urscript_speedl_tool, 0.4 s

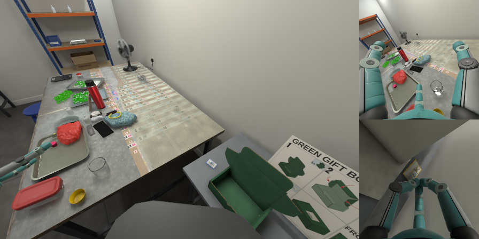R 733 636 114, -17 65 74, 61 -53 59, 0, tips 0 -7 147, 5 5 147, -8 4 147. L -454 308 232, 11 7 99, 98 -15 -10, 142, tips 0 82 147, 71 -41 147, -71 -41 147. Base. Head 6 41. Camera 680, 0 66 75, 100 0 0

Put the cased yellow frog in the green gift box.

speedl(in_tool([0.016, 0.002, 0.026, 0.02, 0.03, 0.00]), a=5) # right
rq_move(254) # right
set_thumb([0.000, 0.000, 0.000]) # right
set_index([0.000, 0.000, 0.000]) # right
set_middle([0.000, 0.000, 0.000]) # right
speedl(in_tool([0.000, 0.000, 0.000, 0.00, 0.00, 0.00]), a=5) # left
rq_move(0) # left
set_thumb([0.000, 0.000, 0.000]) # left
set_index([0.000, 0.000, 0.000]) # left
set_middle([0.000, 0.000, 0.000]) # left
set_base([0.000, 0.000, 0.000])
set_head([0.00, 0.00])
